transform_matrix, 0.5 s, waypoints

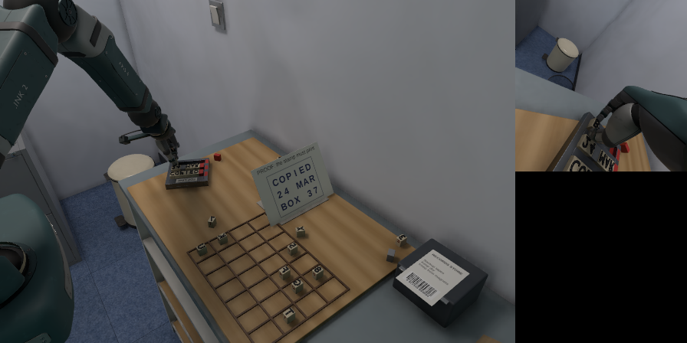R 496 450 52, 13 -12 -98, 51 86 -4, 7, tips 15 31 124, 15 64 125, 6 43 71. Base. Camera 207 -482 655, 43 69 -58, 82 -57 -6
matrix: -0.849 0.513 0.129 0.496 0.500 0.858 -0.123 0.450 -0.173 -0.040 -0.984 0.052; gripper: 0.007; thumb: 0.015 0.031 0.124; index: 0.015 0.064 0.125; middle: 0.006 0.043 0.071
base: 0.000 0.000 0.000

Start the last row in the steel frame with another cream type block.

matrix: -0.849 0.513 0.129 0.496 0.500 0.857 -0.123 0.449 -0.174 -0.040 -0.984 0.052; gripper: 0.012; thumb: 0.015 0.027 0.124; index: 0.015 0.067 0.125; middle: 0.006 0.043 0.072
